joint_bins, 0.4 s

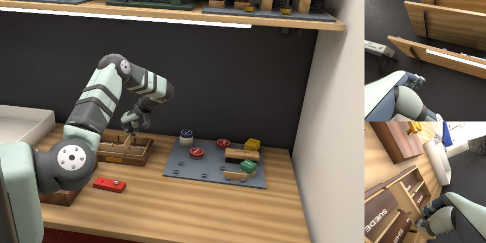R joints 131 28 -51 79 -69 -18 -67, 495 -482 884, 22 -18 -96, 61 79 -1, 0, tips 12 31 104, 20 44 106, 5 45 105, -9 35 48. L joints 143 62 41 111 -17 -3 -4, 542 140 1187, 17 -97 -14, -91 -10 -41, 81, tips 13 10 103, 18 -89 104, 3 -89 105, -11 -90 102. Torso joints 627. Base. Camera -624 -150 1496, 81 -40 -43, -42 -91 4

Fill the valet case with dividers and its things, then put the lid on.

126 140 144 117 135 112 115 0 128 128 128 128 128 128 128 128 128 128 128 128 128 128 128 128 128 128 128 255 128 128 128 128 128 128 128 128 128 128 128 128 128 128 128 128
